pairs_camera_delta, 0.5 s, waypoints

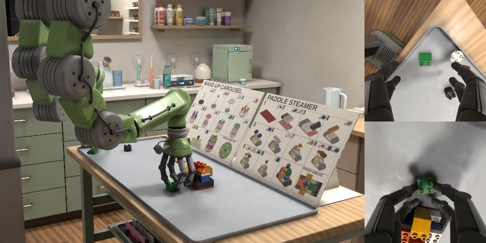R -16 191 1465, 0 98 21, -72 -15 68, 28, tips 18 -21 147, 18 23 147, -18 21 146, -18 -21 147. L -342 74 1839, 0 98 21, 35 -20 92, 109, tips 19 62 147, 18 -63 147, -18 -63 147, -18 63 147. Base. Camera 1348, 0 -98 -21

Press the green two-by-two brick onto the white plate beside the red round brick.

R: position x=+0 y=+0 z=+1 grip=-19 thumb thumb_x=+0 thumb_y=+35 thumb_z=-21 index index_x=+0 index_y=-48 index_z=-30 middle middle_x=+0 middle_y=-43 middle_z=-25 ring ring_x=+0 ring_y=+43 ring_z=-25 | L: position x=+0 y=+0 z=+0 grip=-30 thumb thumb_x=+0 thumb_y=-11 thumb_z=+0 index index_x=+0 index_y=+21 index_z=+0 middle middle_x=+0 middle_y=+21 middle_z=+0 ring ring_x=+0 ring_y=-21 ring_z=+0 | base forward=+0 left=+0 turn_left=+0.0
